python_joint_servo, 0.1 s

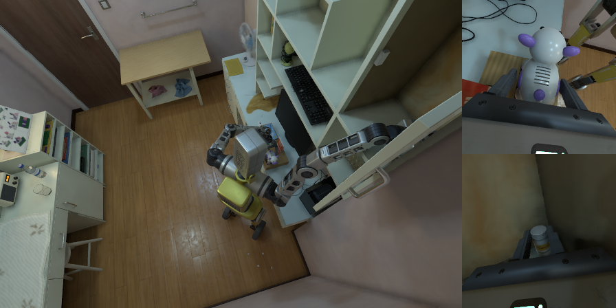R joints 164 4 111 30 13 55 5, 355 -579 959, 50 -86 -12, -86 -51 0, 31. L joints 65 19 -92 65 -62 70 -97, 409 -2 103, -44 -52 -73, -76 65 -1, 86. Torso joints 482. Base. Camera -306 -248 1632, 33 31 -89, 56 -83 -8
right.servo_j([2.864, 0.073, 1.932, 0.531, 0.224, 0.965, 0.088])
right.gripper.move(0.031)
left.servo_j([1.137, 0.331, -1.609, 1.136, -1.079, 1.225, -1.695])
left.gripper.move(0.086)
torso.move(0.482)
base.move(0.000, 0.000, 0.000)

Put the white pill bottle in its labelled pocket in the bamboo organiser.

right.servo_j([2.892, 0.001, 1.924, 0.602, 0.231, 0.962, 0.088])
right.gripper.move(0.022)
left.servo_j([1.174, 0.367, -1.590, 1.151, -1.062, 1.272, -1.695])
